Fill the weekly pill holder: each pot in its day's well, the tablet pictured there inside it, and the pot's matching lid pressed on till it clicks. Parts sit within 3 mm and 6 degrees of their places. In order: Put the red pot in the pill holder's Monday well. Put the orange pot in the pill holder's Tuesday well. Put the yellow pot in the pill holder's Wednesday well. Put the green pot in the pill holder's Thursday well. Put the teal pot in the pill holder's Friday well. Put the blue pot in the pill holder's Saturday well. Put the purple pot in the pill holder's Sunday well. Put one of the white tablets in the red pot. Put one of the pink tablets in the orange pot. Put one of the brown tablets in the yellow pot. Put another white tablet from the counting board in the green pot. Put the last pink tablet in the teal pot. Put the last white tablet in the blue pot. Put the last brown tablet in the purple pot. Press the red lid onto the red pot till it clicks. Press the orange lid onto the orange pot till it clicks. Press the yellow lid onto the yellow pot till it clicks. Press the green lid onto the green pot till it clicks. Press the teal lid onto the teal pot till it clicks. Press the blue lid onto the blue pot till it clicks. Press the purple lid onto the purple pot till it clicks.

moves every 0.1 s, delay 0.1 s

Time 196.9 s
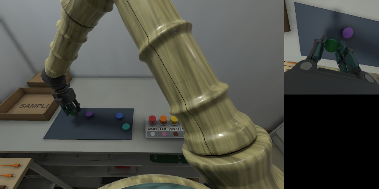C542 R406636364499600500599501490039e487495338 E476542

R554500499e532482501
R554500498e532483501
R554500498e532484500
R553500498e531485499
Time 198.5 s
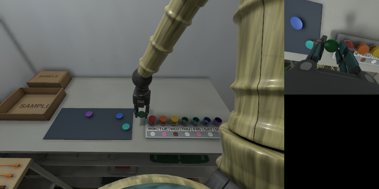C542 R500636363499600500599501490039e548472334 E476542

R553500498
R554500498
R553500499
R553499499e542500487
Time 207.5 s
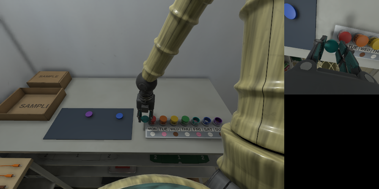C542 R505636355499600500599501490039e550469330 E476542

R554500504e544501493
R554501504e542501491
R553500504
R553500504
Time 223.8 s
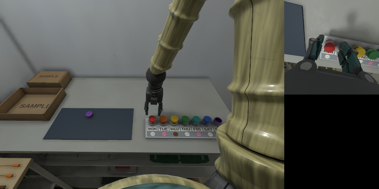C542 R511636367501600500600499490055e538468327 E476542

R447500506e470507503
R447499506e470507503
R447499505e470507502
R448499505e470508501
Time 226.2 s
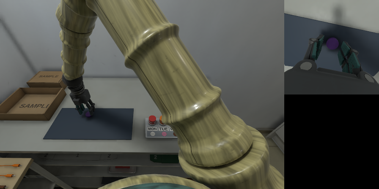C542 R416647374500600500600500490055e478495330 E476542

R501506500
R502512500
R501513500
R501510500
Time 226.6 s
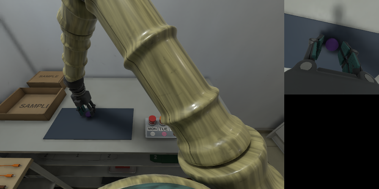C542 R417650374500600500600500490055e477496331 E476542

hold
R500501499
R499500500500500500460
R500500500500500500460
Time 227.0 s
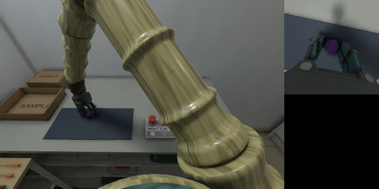C542 R417652374500600500600500490055e476498332 E476542

R500500500500500500460
R500500500500500500461
R500498500
R500489499
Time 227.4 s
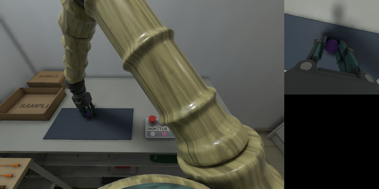C542 R417652374500600500600500490039e476498332 E476542

R503479499
R513468498
R525464498
R539473497
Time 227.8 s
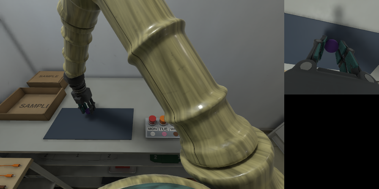C542 R421642374500600500600500490039e481492329 E476542

R549487496
R554496495
R555499495e535484504
R555500496e535486505
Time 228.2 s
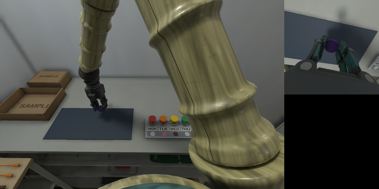C542 R442636372499600500600501490039e495481327 E476542

R555500495e532487502
R555500495e531487500
R555500495e531489501
R555500496e532490500
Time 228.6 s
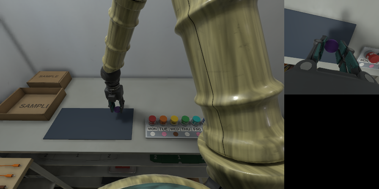C542 R466636371499600500600501490039e510475329 E476542

R555500496e532491500
R554500495e532491499
R554500495e532492499
R555500495e533493498
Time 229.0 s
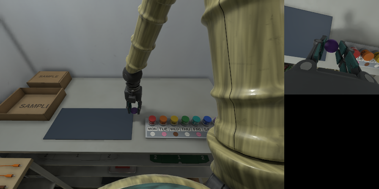C542 R490636369499600500600501490039e525471329 E476542

R555500496e534494497
R555500496e534495496
R555500496e534495496
R554500496500500500500e534496495
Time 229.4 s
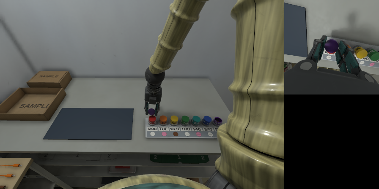C542 R515636367499600500600501490039e542468328 E476542

R554500496e535497494
R555500496e536498492
R555499496e536498491
R555499496e536499490
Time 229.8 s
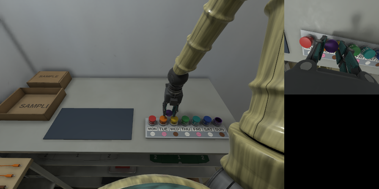C542 R539636366498600500600502490039e559467326 E476542

R555500496e536500489
R555500496e536502487
R555499497e536502485
R555499497e536503484
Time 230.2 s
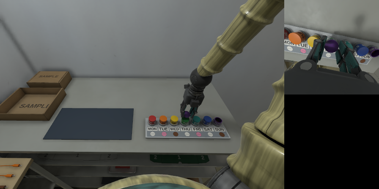C542 R563636364498600500600502490039e578467320 E476542

R556500496e536504483
R556500496e534505483
R554500497e523503487
R549500497e510501493
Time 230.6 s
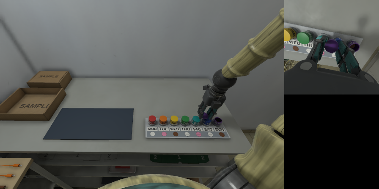C542 R587637362498600500600502490039e596470312 E476542

R542501498e503501498
R534502499e500502502
R525504499e498503506
R514507500e495503511
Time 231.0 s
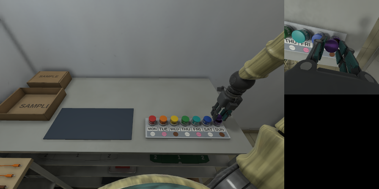C542 R604638361499600500600501490039e601471310 E476542

R504508501e494504513
R500505501e495503509
hold
hold
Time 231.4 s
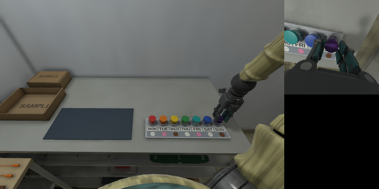C542 R606641361500600500600500490039e600472314 E476542

R500501500
R499503500
R499505500
R500507500
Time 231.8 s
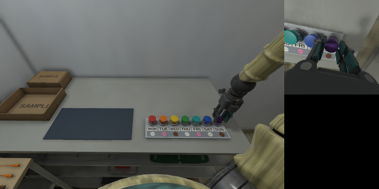C542 R606642361500600500600500490039e600473315 E476542

R500508500
R500508500
R499510500
R499512500
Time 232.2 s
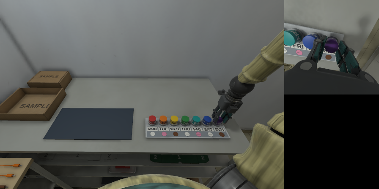C542 R606644362500600501600500490039e600474318 E476542

R500512500
hold
hold
R500506500
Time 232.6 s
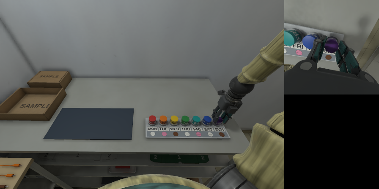C542 R606644362500600501600500490039e600474318 E476542

R500501500
R500500500
R499500500500500500510
R499500500500500500507
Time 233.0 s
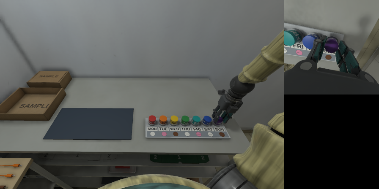C542 R606643361500600500600500490039e600474317 E476542

hold
hold
R500498500
R499490500
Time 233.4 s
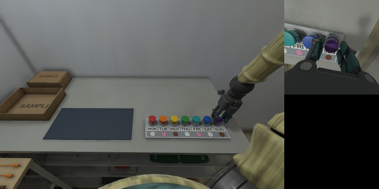C542 R606644361500600500600500490046e600474317 E476542

R499480499
R496468497e484480476
R491459496e471474473
R484459494e460473476
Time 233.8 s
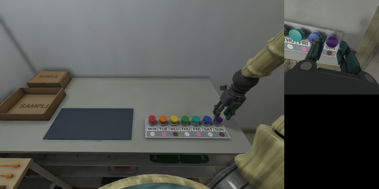C542 R605633361500600500600500490046e596469310 E476542

R479465492e454476481
R479473492e457482485
R481480493e466487488
R487487495e477492492
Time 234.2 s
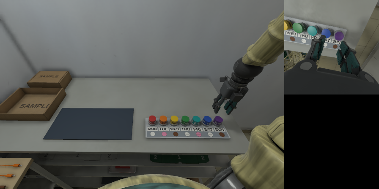C542 R597619358500600500600500490046e578458301 E476542

R492492496e486496495
R496497498e494499497
R498499500e499500499
Re501500500
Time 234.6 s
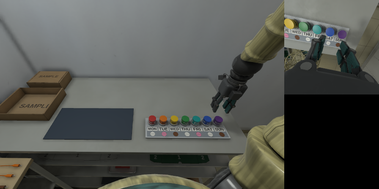C542 R594616356500600500600500490046e571455298 E476542

hold
hold
hold
hold
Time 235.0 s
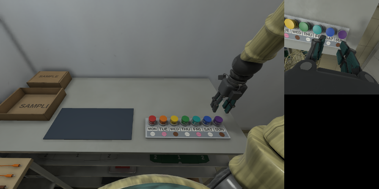C542 R593616356500600500600500490046e571455298 E476542

hold
hold
hold
hold
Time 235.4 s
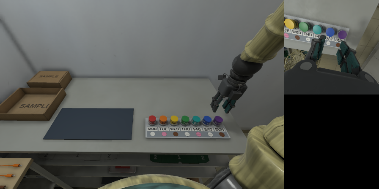C542 R593616356500600500600500490046e571455298 E476542

done
